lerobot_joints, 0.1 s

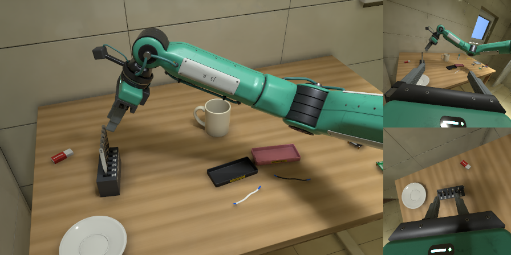R joints 52 43 -27 75 -119 82 -12, 765 -426 202, 47 23 -85, 39 -92 -4, 38. L joints 30 17 -17 106 -82 71 -47, 567 24 297, 4 -100 -7, -100 -4 2, 110. Torso joints 725. Camera 389 160 714, 23 -74 -63, -96 -28 -2
{"right_j1.pos": 51.9, "right_j2.pos": 42.8, "right_j3.pos": -27.2, "right_j4.pos": 75.5, "right_j5.pos": -119.0, "right_j6.pos": 81.6, "right_j7.pos": -11.5, "right_grip.pos": 35, "left_j1.pos": 30.0, "left_j2.pos": 16.6, "left_j3.pos": -17.3, "left_j4.pos": 105.7, "left_j5.pos": -82.5, "left_j6.pos": 70.5, "left_j7.pos": -46.7, "left_grip.pos": 100, "t1.pos": 725.2}

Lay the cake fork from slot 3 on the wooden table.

{"right_j1.pos": 51.6, "right_j2.pos": 42.6, "right_j3.pos": -27.3, "right_j4.pos": 75.4, "right_j5.pos": -119.3, "right_j6.pos": 81.0, "right_j7.pos": -11.5, "right_grip.pos": 35, "left_j1.pos": 30.0, "left_j2.pos": 16.6, "left_j3.pos": -17.3, "left_j4.pos": 105.7, "left_j5.pos": -82.5, "left_j6.pos": 70.5, "left_j7.pos": -46.7, "left_grip.pos": 100, "t1.pos": 725.3}
